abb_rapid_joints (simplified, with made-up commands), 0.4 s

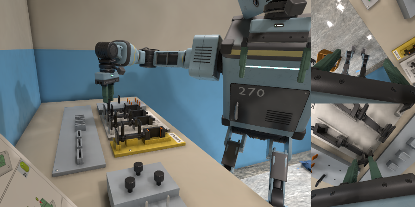R joints -45 77 84 105 89 -98 -94, 339 -601 84, 0 -1 -100, 99 12 0, 27. L joints 147 13 -87 94 116 -96 84, 432 -4 250, 0 0 -100, 0 -100 0, 110. Torso joints 344. Base. Camera 969 -13 300, -84 -47 -27, -49 87 2
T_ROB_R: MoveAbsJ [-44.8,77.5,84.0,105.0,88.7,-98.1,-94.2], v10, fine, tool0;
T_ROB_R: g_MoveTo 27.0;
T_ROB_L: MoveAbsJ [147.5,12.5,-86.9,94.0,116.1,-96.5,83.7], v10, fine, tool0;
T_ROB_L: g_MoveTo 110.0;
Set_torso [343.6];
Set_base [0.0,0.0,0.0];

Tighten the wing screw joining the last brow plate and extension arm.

T_ROB_R: MoveAbsJ [-44.8,77.7,83.9,104.9,88.6,-98.1,-42.2], v10, fine, tool0;
T_ROB_R: g_MoveTo 0.0;
